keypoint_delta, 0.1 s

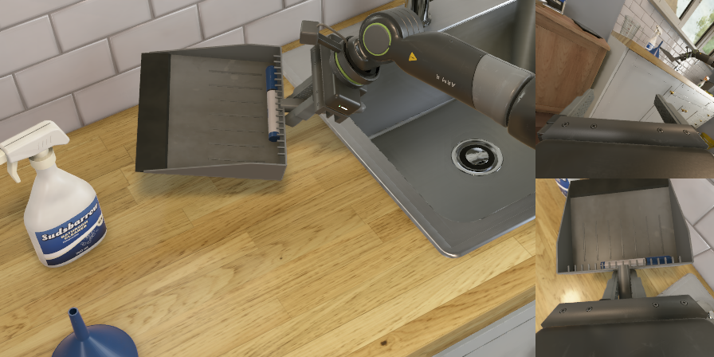R -18 907 946, -65 75 13, -2 -19 98, 18. L -368 1107 -92, -14 7 99, 89 -43 16, 110. Camera 1917, -4 74 67, 100 6 0

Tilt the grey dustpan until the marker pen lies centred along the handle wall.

R499501514500497485500510451 L499500502
